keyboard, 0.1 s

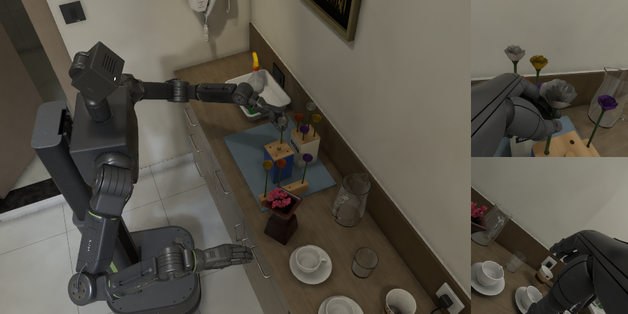R -46 1099 543, 51 85 13, 82 -53 21, 81, tips 13 -10 103, 18 89 104, 3 90 105, -11 90 102, -24 88 86. L 132 1149 1107, 30 65 -69, -94 7 -35, 1, tips 12 -33 105, 19 -46 105, 5 -48 105, -8 -34 53, -18 -33 49. Base. Camera 1394, -3 76 65, 100 4 0

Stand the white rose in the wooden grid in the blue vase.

L> thumb 0 2 0 index 0 -2 0 middle 0 -2 0
